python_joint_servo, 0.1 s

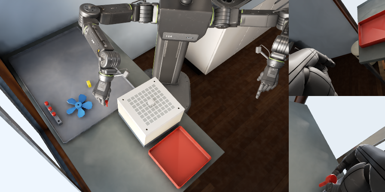R joints 121 60 -115 95 76 -69 56, 586 -352 223, -1 0 -100, 95 -33 -1, 5, tips 14 27 104, 14 52 105, 6 38 53, -9 36 47, -18 35 43. L joints 144 70 -124 107 99 -67 20, 502 321 290, 0 0 -100, -97 26 0, 61, tips 13 11 103, 13 -89 104, 5 -36 63, -8 -33 56, -18 -33 50. Torso joints 625. Base. Camera 1111 -197 1138, -53 1 -85, -5 100 5
right.servo_j([2.116, 1.047, -2.001, 1.658, 1.320, -1.209, 0.979])
right.gripper.move(0.005)
right.move_thumb(0.014, 0.027, 0.104)
right.move_index(0.014, 0.052, 0.105)
right.move_middle(0.006, 0.038, 0.053)
right.move_ring(-0.009, 0.036, 0.047)
right.move_little(-0.018, 0.035, 0.043)
left.servo_j([2.511, 1.226, -2.169, 1.863, 1.724, -1.161, 0.343])
left.gripper.move(0.061)
left.move_thumb(0.013, 0.011, 0.103)
left.move_index(0.013, -0.089, 0.104)
left.move_middle(0.005, -0.036, 0.063)
left.move_ring(-0.008, -0.033, 0.056)
left.move_little(-0.018, -0.033, 0.050)
torso.move(0.625)
base.move(0.000, 0.000, 0.000)

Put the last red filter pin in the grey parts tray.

right.servo_j([2.091, 1.109, -2.057, 1.553, 1.275, -1.153, 0.956])
right.gripper.move(0.000)
right.move_thumb(0.014, 0.039, 0.100)
right.move_index(0.015, 0.040, 0.101)
right.move_little(-0.018, 0.034, 0.043)
left.move_thumb(0.013, 0.010, 0.103)
left.move_ring(-0.009, -0.033, 0.055)
left.move_little(-0.018, -0.033, 0.051)
